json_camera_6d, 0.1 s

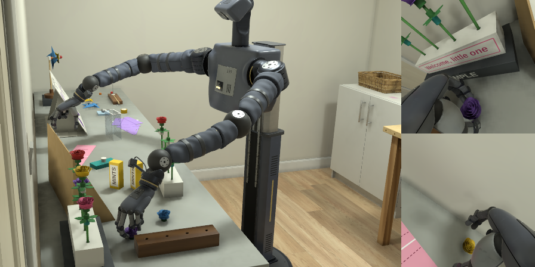R -606 -33 2182, -10 96 27, -95 -1 -31, 73, tips 15 3 124, 24 91 126, 6 91 125, -10 40 66, -22 39 59. L -206 288 1452, -2 96 29, 65 -21 73, 39, tips 15 -19 124, 24 -73 125, 6 -73 125, -10 -41 63, -21 -40 57. Base. Camera 732, 2 -96 -29
{"right": {"position": [-0.606, -0.033, 2.182], "rotation": [0.294, 0.292, -0.910, -0.950, -0.013, -0.311], "gripper": 0.073, "thumb": [0.015, 0.003, 0.124], "index": [0.024, 0.091, 0.126], "middle": [0.006, 0.091, 0.125], "ring": [-0.010, 0.040, 0.066], "little": [-0.022, 0.039, 0.059]}, "left": {"position": [-0.206, 0.288, 1.452], "rotation": [-0.762, -0.204, 0.615, 0.647, -0.207, 0.734], "gripper": 0.039, "thumb": [0.015, -0.019, 0.124], "index": [0.024, -0.073, 0.125], "middle": [0.006, -0.073, 0.125], "ring": [-0.010, -0.041, 0.063], "little": [-0.021, -0.040, 0.057]}, "base": [0.000, 0.000, 0.000]}

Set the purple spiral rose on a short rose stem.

{"right": {"position": [-0.645, -0.018, 2.213], "rotation": [0.214, 0.292, -0.932, -0.976, 0.022, -0.217], "gripper": 0.074, "thumb": [0.015, 0.002, 0.124], "index": [0.023, 0.091, 0.126], "middle": [0.006, 0.092, 0.125], "ring": [-0.010, 0.040, 0.065], "little": [-0.021, 0.039, 0.060]}, "left": {"position": [-0.206, 0.288, 1.452], "rotation": [-0.762, -0.204, 0.615, 0.647, -0.208, 0.733], "gripper": 0.035, "thumb": [0.016, -0.022, 0.124], "index": [0.024, -0.071, 0.125], "middle": [0.006, -0.072, 0.125], "ring": [-0.010, -0.041, 0.064], "little": [-0.021, -0.039, 0.058]}, "base": [0.000, 0.000, 0.000]}
